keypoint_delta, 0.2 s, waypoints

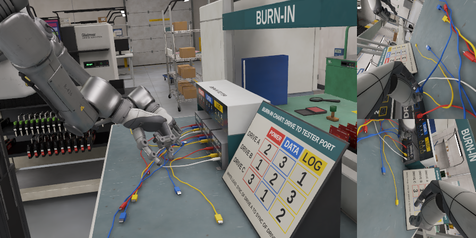R -61 316 745, 41 82 -40, 70 0 72, 15, tips 15 29 134, 17 72 136, 7 47 80, -11 43 71. L -31 421 1137, 55 81 20, -37 2 93, 2, tips 16 -38 134, 18 -64 136, 7 -49 67, -11 -47 60. Base. Camera 523, -2 28 96, 100 7 0

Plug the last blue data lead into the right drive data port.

R500500500503501504497501498t500500501i500500500m500500500r500500500 L537529522510502473502502479t505475490i503525490m500502502r500500500 B500500500
